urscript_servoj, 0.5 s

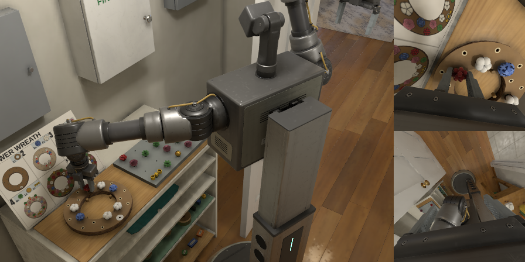R joints 158 -14 33 120 77 93 -162, 30 -372 1486, 2 11 -99, -100 -7 -3, 110. L joints 87 67 -119 86 -59 1 59, 437 564 896, 0 0 -100, -77 -64 0, 33. Torso joints 841. Base. Camera -736 764 2031, 67 -42 -62, -55 -83 -3
servoj([2.7548, -0.2397, 0.5783, 2.0865, 1.3384, 1.6265, -2.8219]) # right
rq_move(0) # right
servoj([1.5202, 1.1748, -2.0734, 1.5074, -1.0237, 0.0160, 1.0346]) # left
rq_move(179) # left
set_torso([0.841])
set_base([0.000, 0.000, 0.0000])

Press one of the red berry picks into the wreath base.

servoj([2.7581, -0.2486, 0.5878, 2.0874, 1.3393, 1.6300, -2.8090]) # right
servoj([1.4918, 1.1622, -2.0741, 1.4820, -0.9970, 0.0203, 1.0263]) # left
rq_move(254) # left
set_base([0.000, 0.000, 0.0002])
